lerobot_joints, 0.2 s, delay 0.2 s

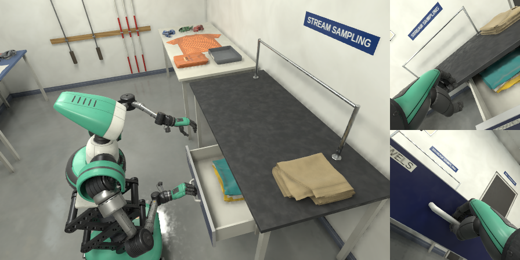R joints 41 41 -86 111 -66 -79 107, 493 -83 687, 82 -1 -58, 58 1 82, 0, tips 16 40 123, 22 49 122, 5 50 121, -12 52 119, -27 56 109. L joints 87 72 -75 134 29 -68 72, 553 204 887, 38 1 -93, -93 -1 -38, 36, tips 15 -21 124, 21 -72 125, 4 -73 125, -13 -73 121, -28 -74 109. Torso joints 143. Base. Camera 376 -951 1830, 14 77 -62, 97 -23 -7
{"right_j1.pos": 41.1, "right_j2.pos": 41.5, "right_j3.pos": -86.0, "right_j4.pos": 110.6, "right_j5.pos": -65.6, "right_j6.pos": -78.5, "right_j7.pos": 106.9, "right_grip.pos": 0, "right_thumb_x.pos": 15.9, "right_thumb_y.pos": 40.2, "right_thumb_z.pos": 122.8, "right_index_x.pos": 21.8, "right_index_y.pos": 48.9, "right_index_z.pos": 122.0, "right_middle_x.pos": 5.0, "right_middle_y.pos": 49.7, "right_middle_z.pos": 120.8, "right_ring_x.pos": -12.0, "right_ring_y.pos": 52.2, "right_ring_z.pos": 118.9, "right_little_x.pos": -27.0, "right_little_y.pos": 56.3, "right_little_z.pos": 108.6, "left_j1.pos": 86.8, "left_j2.pos": 71.9, "left_j3.pos": -74.7, "left_j4.pos": 134.0, "left_j5.pos": 29.3, "left_j6.pos": -67.6, "left_j7.pos": 72.4, "left_grip.pos": 38, "left_thumb_x.pos": 14.9, "left_thumb_y.pos": -20.9, "left_thumb_z.pos": 124.1, "left_index_x.pos": 21.0, "left_index_y.pos": -72.2, "left_index_z.pos": 125.0, "left_middle_x.pos": 4.3, "left_middle_y.pos": -72.6, "left_middle_z.pos": 125.2, "left_ring_x.pos": -12.8, "left_ring_y.pos": -72.8, "left_ring_z.pos": 121.3, "left_little_x.pos": -27.7, "left_little_y.pos": -74.4, "left_little_z.pos": 108.9, "t1.pos": 142.6, "forward.pos": 0.0, "left.pos": 0.0, "turn_left.pos": 0.0}

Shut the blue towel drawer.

{"right_j1.pos": 41.1, "right_j2.pos": 41.6, "right_j3.pos": -85.6, "right_j4.pos": 111.4, "right_j5.pos": -65.3, "right_j6.pos": -78.7, "right_j7.pos": 106.7, "right_grip.pos": 0, "right_thumb_x.pos": 20.7, "right_thumb_y.pos": 73.0, "right_thumb_z.pos": 104.8, "right_index_x.pos": 19.6, "right_index_y.pos": 37.6, "right_index_z.pos": 116.2, "right_middle_x.pos": 4.3, "right_middle_y.pos": 49.3, "right_middle_z.pos": 120.6, "right_ring_x.pos": -12.0, "right_ring_y.pos": 51.3, "right_ring_z.pos": 118.9, "right_little_x.pos": -25.8, "right_little_y.pos": 52.0, "right_little_z.pos": 107.7, "left_j1.pos": 86.8, "left_j2.pos": 71.9, "left_j3.pos": -74.7, "left_j4.pos": 134.1, "left_j5.pos": 29.2, "left_j6.pos": -67.6, "left_j7.pos": 72.5, "left_grip.pos": 38, "left_thumb_x.pos": 14.9, "left_thumb_y.pos": -20.5, "left_thumb_z.pos": 124.0, "left_index_x.pos": 20.9, "left_index_y.pos": -72.6, "left_index_z.pos": 125.0, "left_middle_x.pos": 3.9, "left_middle_y.pos": -73.3, "left_middle_z.pos": 125.0, "left_ring_x.pos": -12.9, "left_ring_y.pos": -72.8, "left_ring_z.pos": 121.2, "left_little_x.pos": -27.6, "left_little_y.pos": -74.5, "left_little_z.pos": 108.9, "t1.pos": 143.1, "forward.pos": 15.3, "left.pos": 0.0, "turn_left.pos": 0.0}
